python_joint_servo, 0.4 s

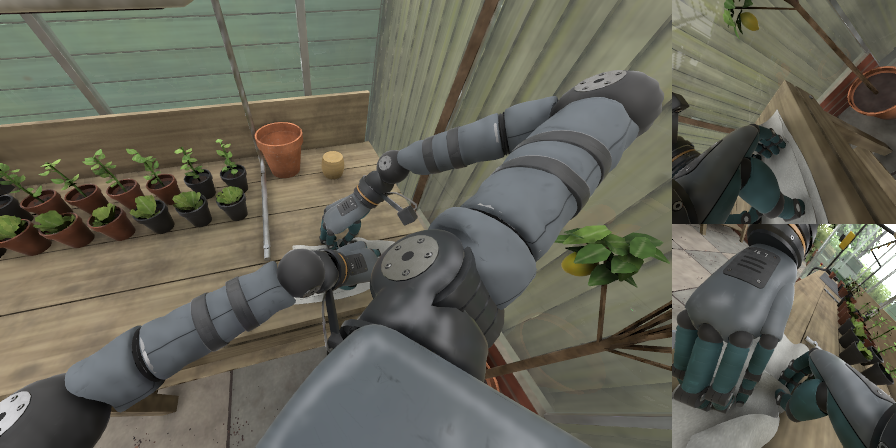R joints 46 120 -80 124 140 -36 -81, 245 -339 15, 1 1 -100, 64 77 2, 0, tips 17 45 121, 21 60 125, 5 58 125, -12 55 121, -28 56 109. L joints 75 -20 -96 96 67 -48 -16, 173 -282 16, 24 -24 -94, 64 77 -4, 76, tips 14 0 124, 21 -92 126, 4 -90 125, -13 -90 122, -27 -88 110. Torso joints 690. Camera 92 -68 467, 34 -55 -77, -85 -52 0
right.servo_j([0.804, 2.103, -1.394, 2.168, 2.450, -0.621, -1.410])
right.gripper.move(0.000)
right.move_thumb(0.017, 0.045, 0.121)
right.move_index(0.021, 0.060, 0.125)
right.move_middle(0.005, 0.058, 0.125)
right.move_ring(-0.012, 0.055, 0.121)
right.move_little(-0.028, 0.056, 0.109)
left.servo_j([1.311, -0.343, -1.682, 1.676, 1.162, -0.834, -0.277])
left.gripper.move(0.076)
left.move_thumb(0.014, 0.000, 0.124)
left.move_index(0.021, -0.092, 0.126)
left.move_middle(0.004, -0.090, 0.125)
left.move_ring(-0.013, -0.090, 0.122)
left.move_little(-0.027, -0.088, 0.110)
torso.move(0.690)

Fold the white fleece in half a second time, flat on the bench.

right.servo_j([0.797, 2.098, -1.395, 2.169, 2.442, -0.616, -1.407])
right.move_thumb(0.017, 0.054, 0.117)
right.move_index(0.021, 0.051, 0.122)
right.move_middle(0.005, 0.054, 0.123)
right.move_little(-0.027, 0.056, 0.109)
left.servo_j([1.309, -0.349, -1.691, 1.675, 1.148, -0.837, -0.268])
left.gripper.move(0.087)
left.move_thumb(0.016, 0.002, 0.125)
left.move_index(0.022, -0.101, 0.125)
left.move_middle(0.004, -0.092, 0.125)
left.move_ring(-0.013, -0.092, 0.122)
left.move_little(-0.027, -0.093, 0.107)
